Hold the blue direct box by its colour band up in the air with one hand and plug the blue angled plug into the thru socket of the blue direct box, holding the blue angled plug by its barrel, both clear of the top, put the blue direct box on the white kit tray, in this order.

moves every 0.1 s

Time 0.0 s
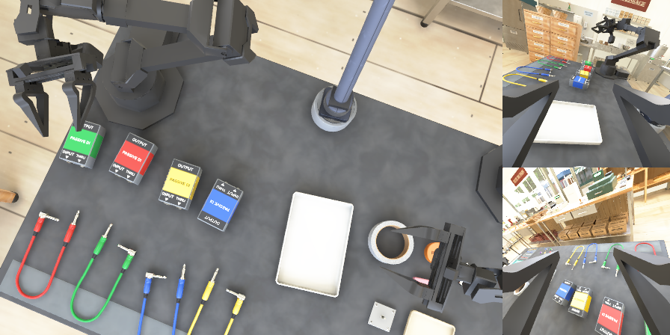C580 R420657290512529405406534499066 L557682244406515530527484595066

R500497500499500501500 L499494499499500502500
R500497499501495503500
R501497499503488507500
R502498497505477511500
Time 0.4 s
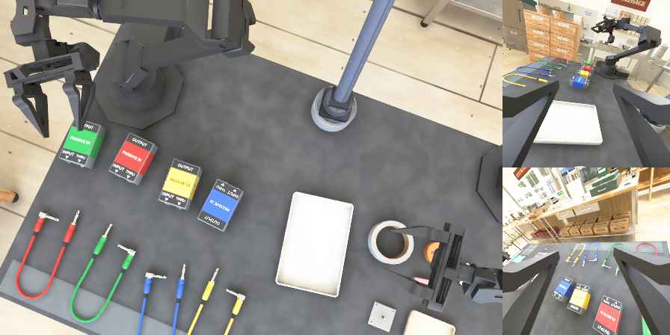C580 R421657290517532407405530493066 L557682244406515530528485595066

R503500496507469515500
R504503491507463518500
R505507487506459520500
R507510482505457521500
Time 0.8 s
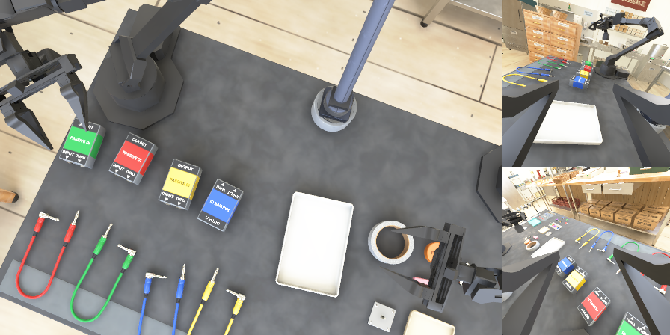C580 R423659288542542420409516461066 L557682244406515530528485595066

R509514478503456522500
R513517475501455522500
R517520472499455521500
R522523469498454521500
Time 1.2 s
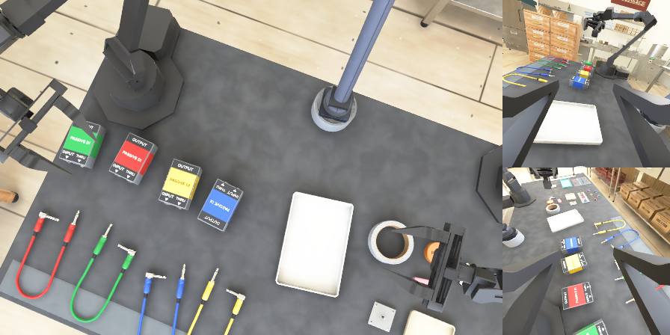C580 R428666280566558453443497418066 L557682244406515530528485595066

R527525468496453520500
R532528468494453519500
R537530469493452518500
R543532470491451517500
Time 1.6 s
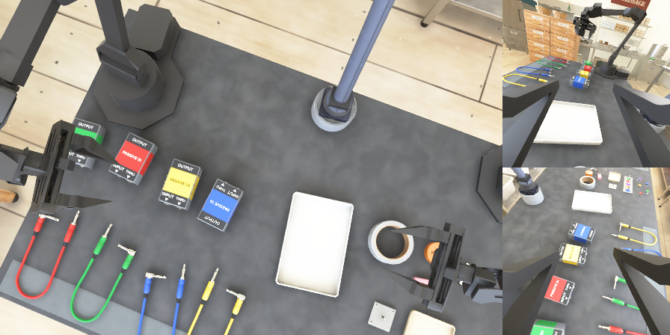C580 R438676270569571487495486401066 L557682244406515530528485595066

R548534472490450516500
R553536476489451515500
R556537479489452513500
R558538484489454511500
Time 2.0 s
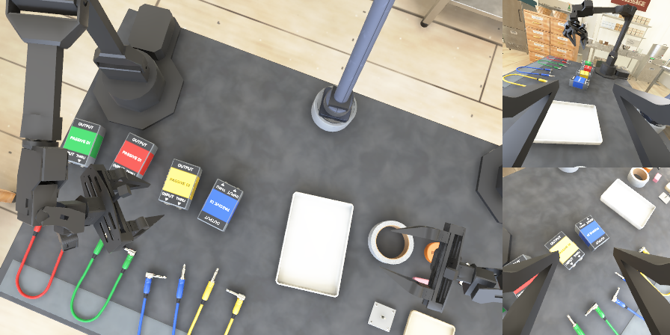C580 R455689264557581515550480416066 L557682244406515530528485595066

R558540488490456509500
R553541492490461508500
R546541495491466506500
R534539498493475504500
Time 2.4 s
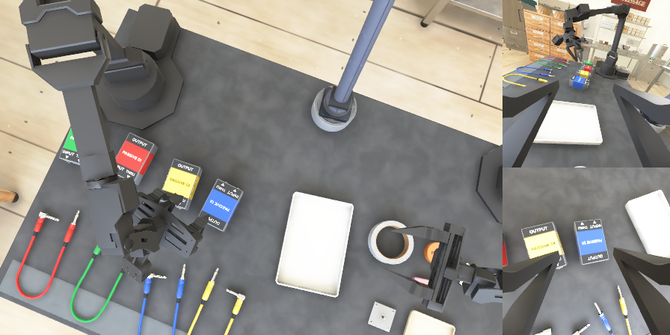C580 R470702262542586528580480444066 L557682244406515530528485595066

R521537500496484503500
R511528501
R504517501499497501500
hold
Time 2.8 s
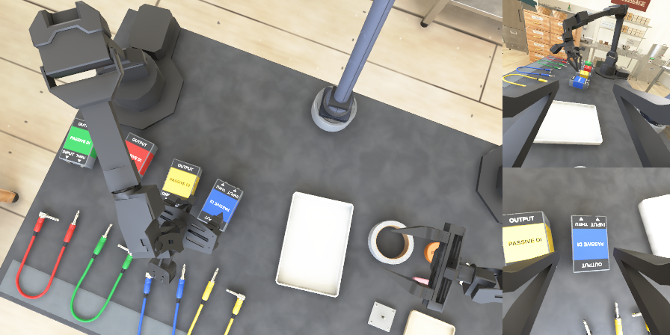C580 R476712263535588531588480456066 L557682244406515530528485595066

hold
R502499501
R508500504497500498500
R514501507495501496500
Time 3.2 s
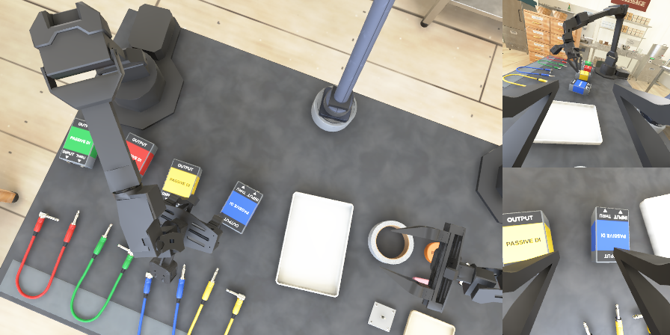C580 R476714263535588531587480456066 L557682244406515530528485595066

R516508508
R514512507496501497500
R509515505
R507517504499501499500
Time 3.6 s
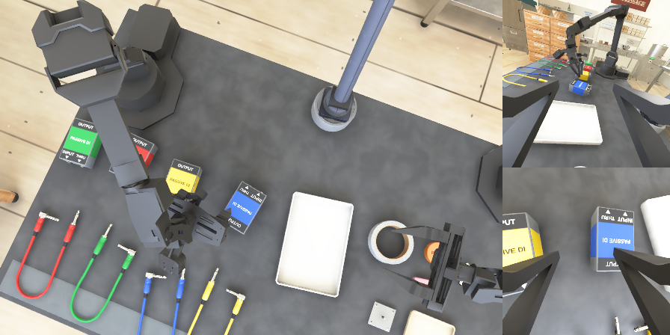C580 R480719266538588528587477456066 L557682244406515530528485595066

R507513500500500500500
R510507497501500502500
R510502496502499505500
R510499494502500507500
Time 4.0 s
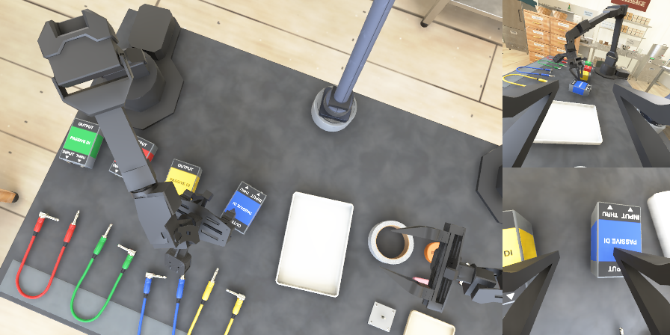C580 R481722266536589529587480455066 L557682244406515530528485595066

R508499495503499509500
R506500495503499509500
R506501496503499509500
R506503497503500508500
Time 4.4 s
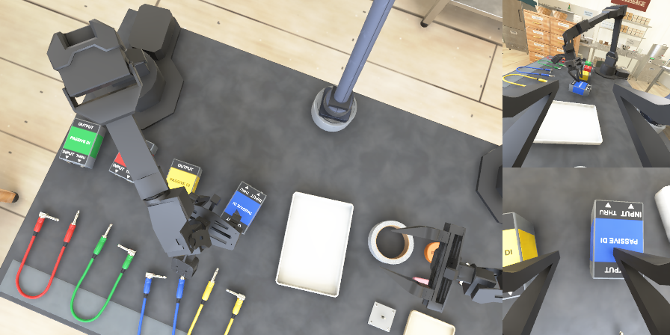C580 R483723265526590534589492455065 L557682244406515530528485595066

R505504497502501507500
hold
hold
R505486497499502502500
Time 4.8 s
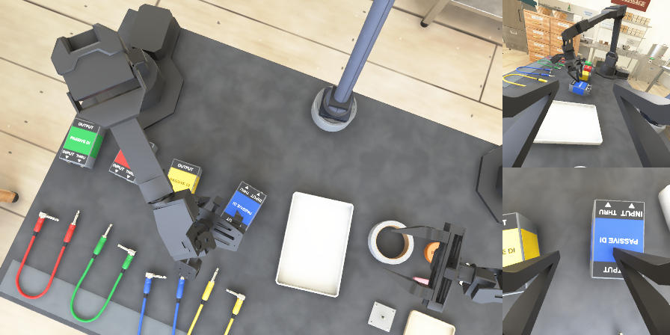C580 R483722265523591536590495456065 L557682244406515530528485595066

R507470496
R516466493502504506500
R526467488506505510500
R532474487507506513500
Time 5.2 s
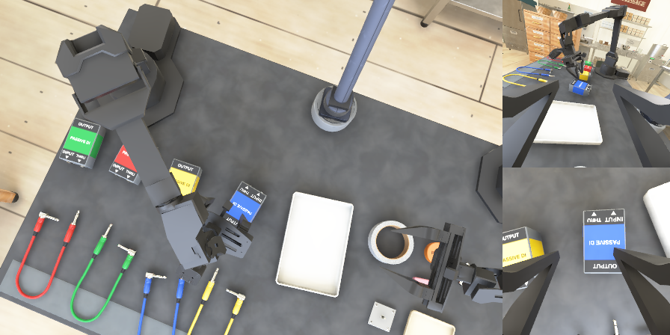C580 R488715263517590540586506450066 L557682244406515530528485595066

R532484491507505513500
R523489494504503509500
hold
hold
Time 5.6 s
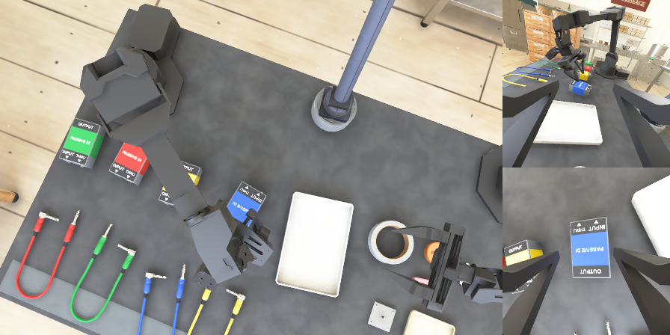C580 R494713262509589545583518447066 L557682244406515530528485595066

hold
R504506498499500500500
R506517500499501501500
R508524502
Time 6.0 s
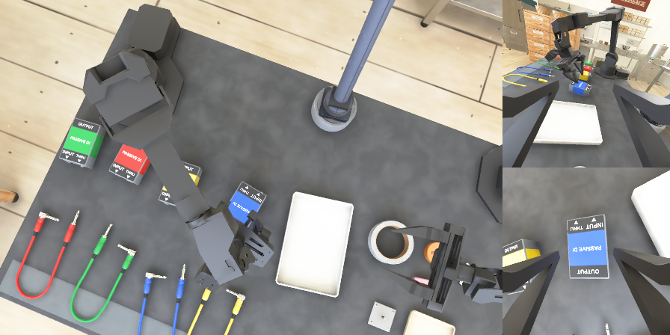C580 R495716261509589545583519447066 L557682244406515530528485595066

R507523506499500499500
R503511506498500497500
R498499504496500495500
R496493503494501493500
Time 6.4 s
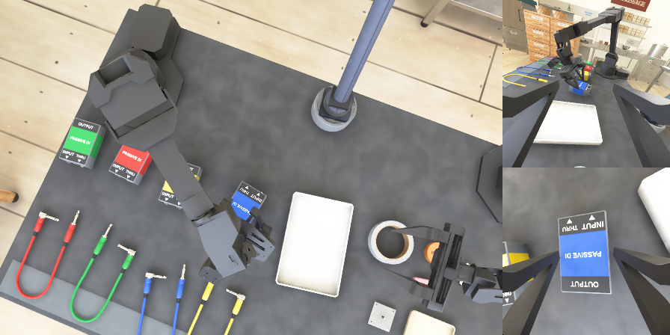C580 R495723264509589545583518447066 L557682244406515530528485595066

R496488500492501491500
R497488499491501489500
R498491499491501489500
R498494500491501489500
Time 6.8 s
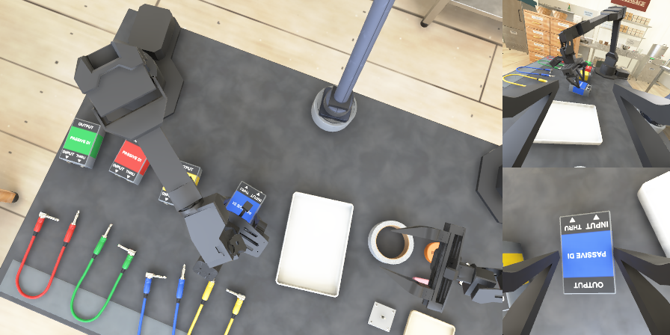C580 R494723264518591538584506446066 L557682244406515530528485595066

R498496500492501490500
R499495500494500492500
R499494500
hold
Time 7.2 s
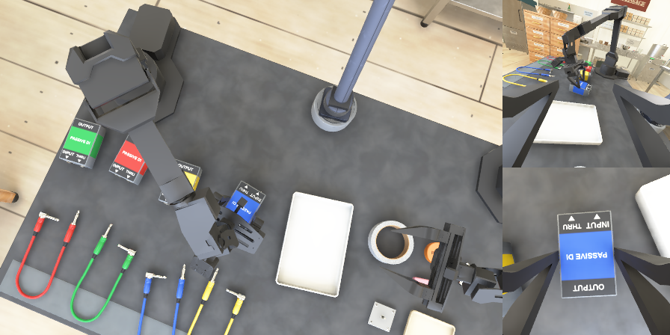C580 R494724265524591534584498446066 L557682244406515530528485595066

hold
R501503501499500499500
R503513503501500499500
R504517503
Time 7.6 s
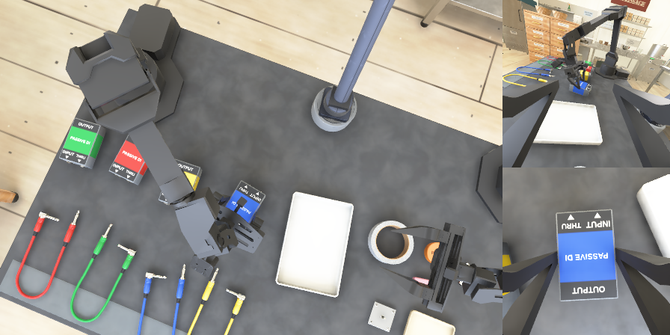C580 R494726265525591534584497446066 L557682244406515530528485595066

R505516503501500499460
R505509502500500499460
R504505502500500499490
R504505502500500499490
R504501501500500499490 L499494500
R506483498498500499500 L496494502500502501500
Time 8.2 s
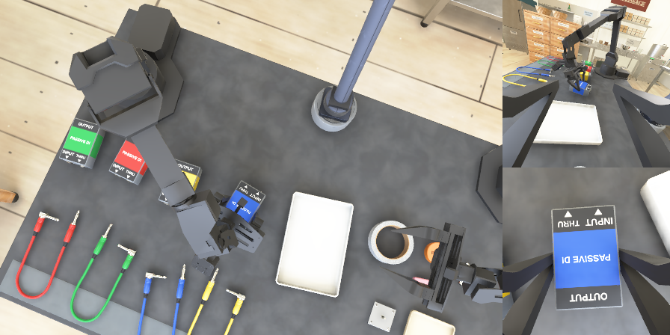C580 R494728265526590535584497446065 L557682244406515530528485595066

R507462496496499498500 L493494504500504500500
R511441500495494498500 L490494506500507500500
R516427506494487497500 L488493508499508500500
R525438519494474498500 L487492508498508501500
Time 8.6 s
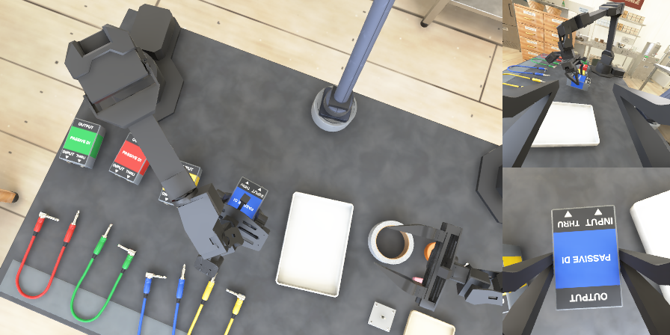C580 R496716267522590536588498452065 L555682246408516536533483593066

R533460533496462499500 L487492508498508501500
R539478543497452500500 L487492508498508500500
R541487548497449500500 L488492508499508500500
R538496549498449501500 L488492509499508500500
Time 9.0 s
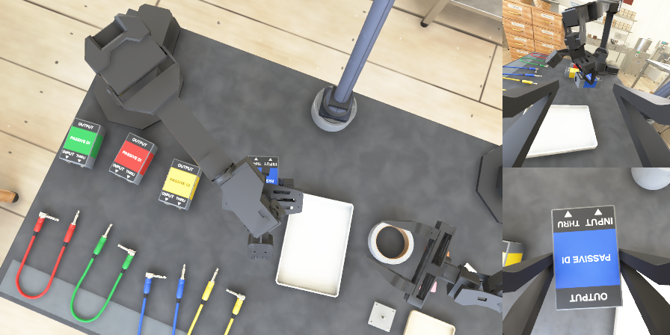C580 R507711280501591541600498501065 L552682249411518543540483590066

R534501548499451501500 L489493508498507500500
R526512541499459501500 L490493507498507500500
R519523532499468501500 L490493507498506500500
R512527519499481500500 L491493506499506500500
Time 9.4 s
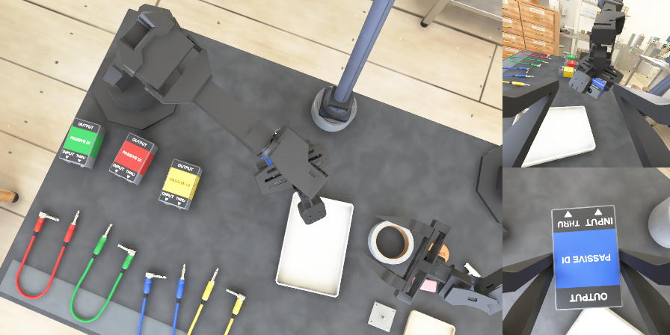C580 R515715293483591538591500542065 L549682251415520548545483588066

R506526508499490499500 L492493505499505501500
R502518502 L494493504499504501500
hold
hold
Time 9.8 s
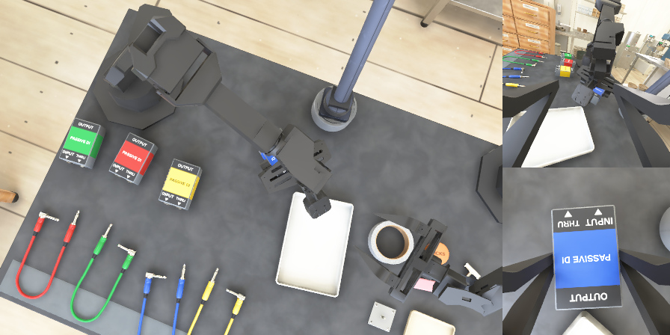C580 R516723295480591536587500550065 L548682252417521552549483586066

L497493500
hold
R501500500500500499500
R502504501501501499500
R502507501
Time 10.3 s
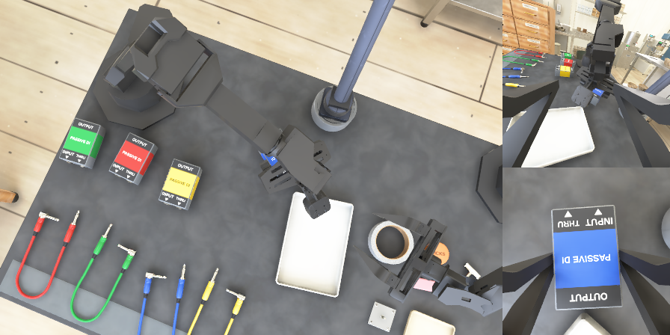C580 R516724295479591536587500550065 L548682252417521552549483586066

R502509501
R501508500
R501506500
R501503500
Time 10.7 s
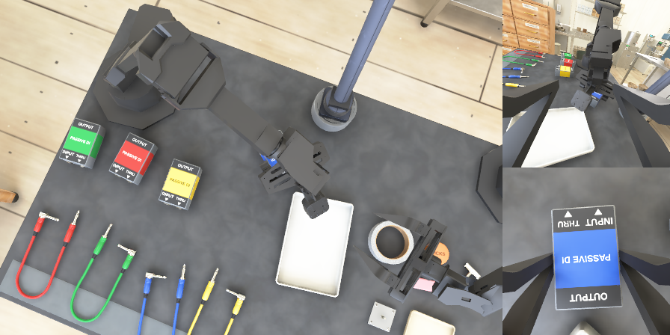C580 R516728296479591537587500549065 L548682252417521552549483586066

R501501500
hold
hold
R502500500499501499510
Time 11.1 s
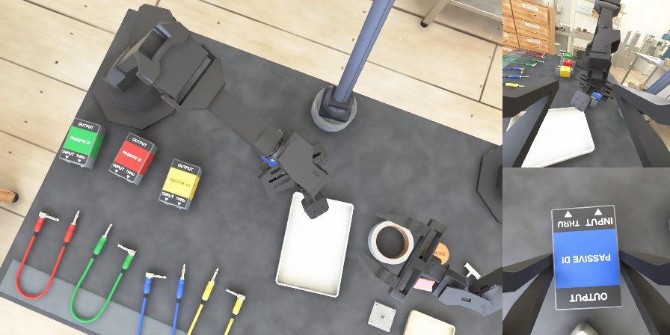C580 R516728295480591537587499550065 L548682252417521552549483586066

hold
R503487497499501498500
R506464494498500497500
R507441487498501496500
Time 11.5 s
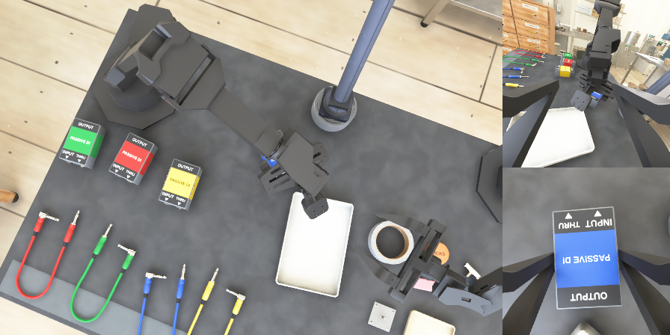C580 R516726295479590538587499549066 L548682252417521552549483586066

R507423478497502494500
R499427465497505494500
R488448450498509494500
R479470437498513493500
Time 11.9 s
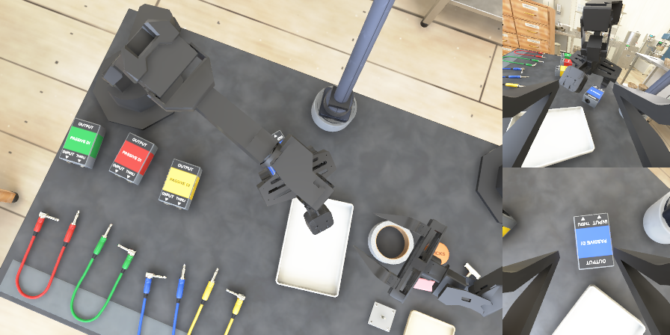C580 R515709285484591538589497545066 L548682252417521552549483586066

R472483429496515491500
R467492427495516491500
R463497430495516492500
R460498432495515492479 L493494505499504500500
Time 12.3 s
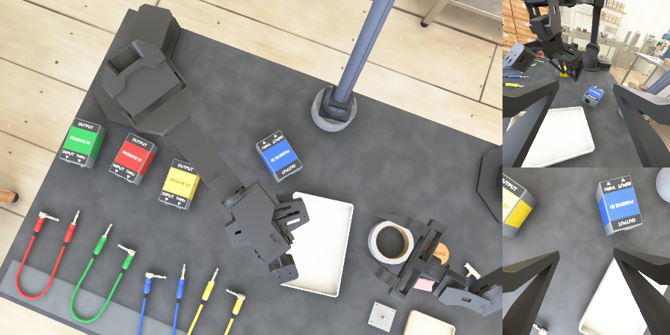C580 R503708264497593537595491529066 L548682252417521552549483585066

R456497434494515492500 L485494515497511498500
R451496436494515493500 L474497527495520494500
R448495439493515494500 L466501539492528490500
R444495443493515494500 L462507547489532485500
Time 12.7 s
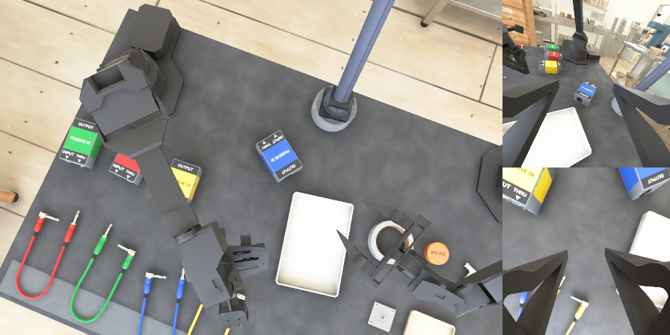C580 R487709245508594532598487514045 L540683260432530566564481574066

R441494447493514494500 L461512551485533482500
R438494450492514495500 L462517551480532481500
R435494453492514496500 L463522550476529480500
R433495457492514496500 L463526548472525481500
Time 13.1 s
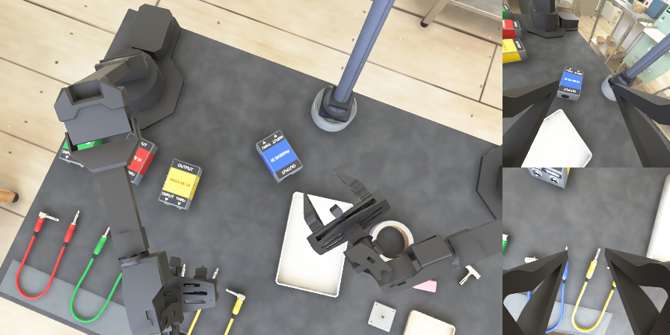C580 R466709230517596524599483500045 L529691276467557575580475554066

R431496461492514497500 L463528546468520482500
R433503467493513497500 L465531541467514486500
R440513475494512498500 L468532535470508490500
R454523483495509498500 L475533524477504495500
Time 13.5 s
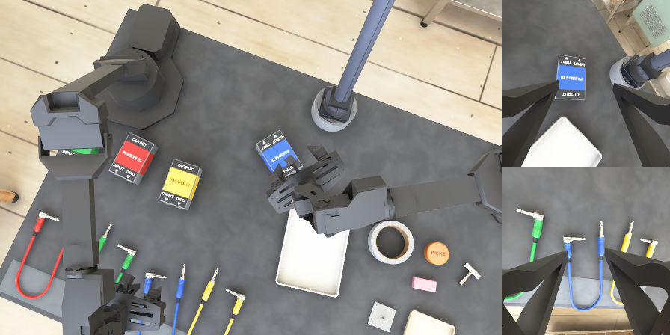C580 R445712221521596516597481487045 L519703290490583555584477550066

R472529490 L484533513485502498500
R488527496 L492526504492501500500
R497517498
L497503498
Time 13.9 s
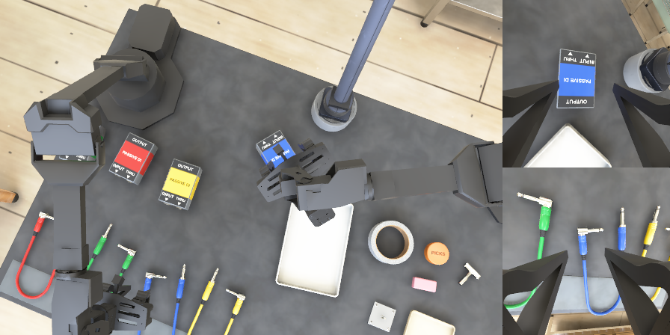C580 R440721220522596514597480484045 L516712292493588547584480550066

hold
hold
R502499499499500500481 L492500500500500502500
R503501499 L487504500500499503500
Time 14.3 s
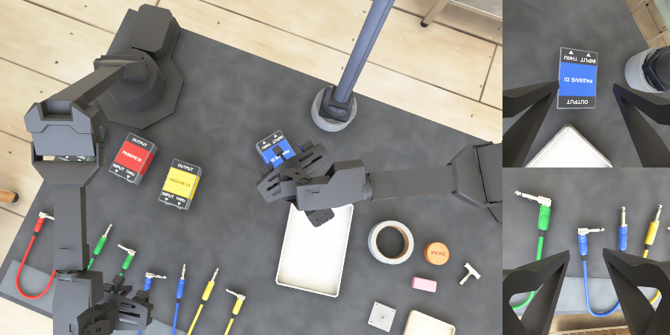C580 R440721220523596514597480484036 L516714292493588547584480551066

R503503499 L486509501
R504504500 L489511503500499503500
R504506500499499500500 L492513505
R504508500 L494511508
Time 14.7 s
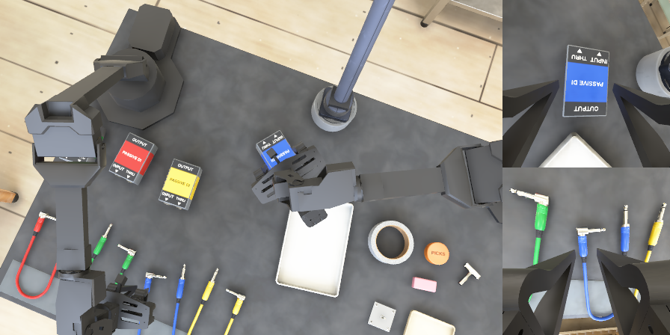C580 R440724220522596514597480484026 L513719292491588546584481552066

R504512500498499500500 L497499509500501505500
R504514500 L500486509499501507500
R504514499 L501480507498501508500
R503512499 L500473504497500510500
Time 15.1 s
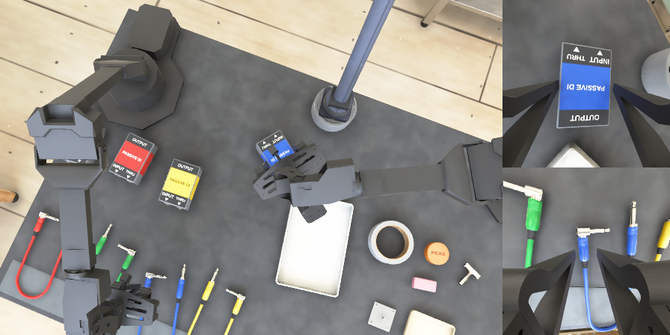C580 R441729220522597513597480484026 L514723294490589545584483551066

R503509499 L499474503497500511500
R502507499 L499478503497500510500
R502505499 L498480504496501510500
R503503498 L498481505496501510500
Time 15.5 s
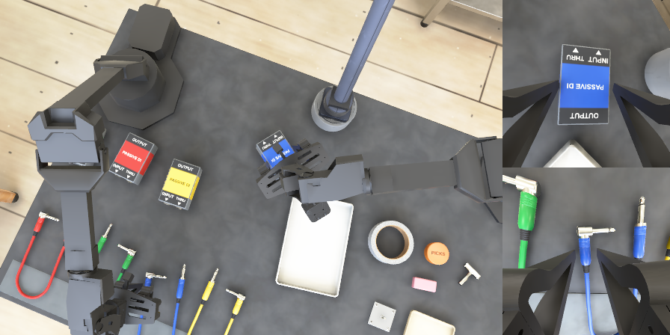C580 R441732220522597513597480484026 L514722294484589542585491552066

L499482506496501510500
L499482506496501510500
L499484507496501510500
L499485507497501510500
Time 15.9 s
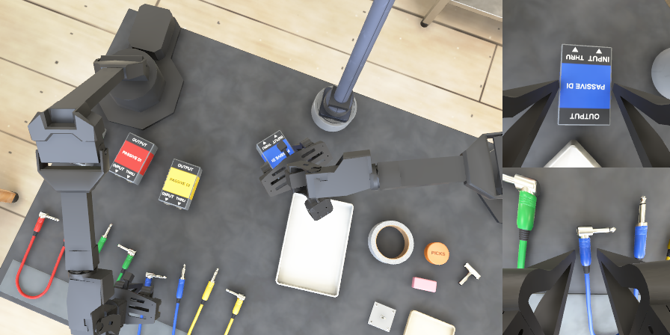C580 R441732220522597513597480484026 L514723294478590538585499552066

hold
L499483507499501507500
L498481508
hold
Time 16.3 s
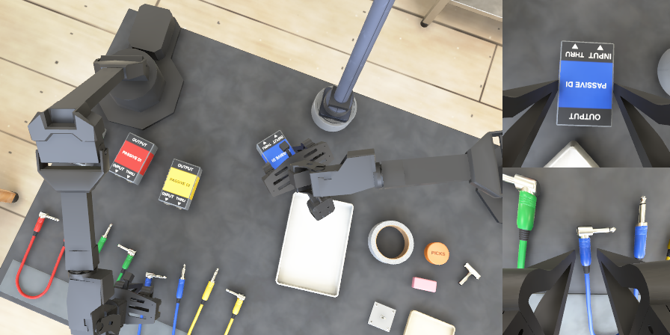C580 R441732220522597513597480484026 L515724294475590537585502553066

R503499498499500500474 L497482509500501504500
L496494511501501502500
L494507512501500501500
L492511512
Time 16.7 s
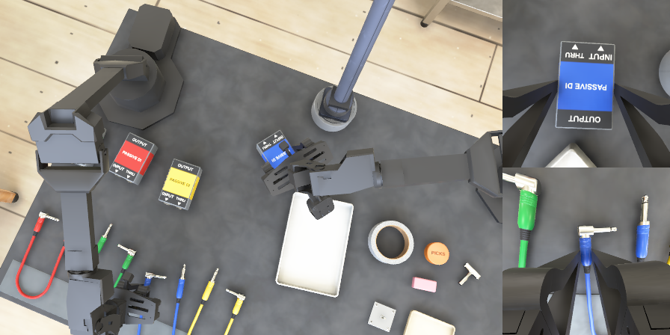C580 R440732220522597513597481484012 L514726294475589537585502553066

L491511511501500502460
L491502509501500503460
L493497508501500503490
L494497507500501502490
